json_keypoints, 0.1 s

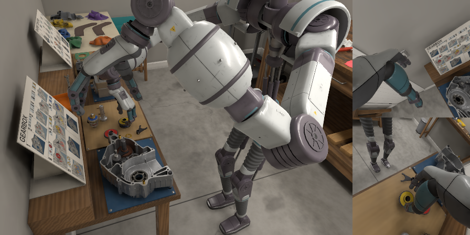R 623 -218 66, 10 -23 -97, -42 88 -25, 52, tips 22 22 153, 30 94 154, 6 94 154. L 729 302 521, 0 0 -100, -100 0 0, 119, tips 22 14 152, 30 -130 154, 6 -130 154. Base. Camera 773 870 895, -29 -74 -61, -94 35 3
{"right": {"points": [611.6, -191.0, 182.2, 638.3, -249.6, 74.8, 608.4, -186.7, 57.1], "thumb": [21.5, 21.7, 153.1], "index": [30.2, 94.2, 154.3], "middle": [5.7, 93.8, 154.5]}, "left": {"points": [730.0, 302.6, 641.0, 660.0, 302.2, 521.3, 799.0, 302.2, 520.7], "thumb": [21.5, 13.6, 151.9], "index": [29.9, -129.6, 153.6], "middle": [5.8, -130.1, 154.5]}, "base": [0.0, 0.0, 0.000]}

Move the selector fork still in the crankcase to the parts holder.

{"right": {"points": [611.3, -191.2, 198.3, 637.6, -249.8, 90.8, 607.7, -187.0, 73.2], "thumb": [21.3, 21.6, 153.1], "index": [30.2, 94.0, 154.2], "middle": [5.8, 93.4, 154.4]}, "left": {"points": [730.0, 302.6, 640.7, 660.0, 302.2, 521.0, 799.0, 302.2, 520.4]}, "base": [0.1, -0.1, 0.000]}
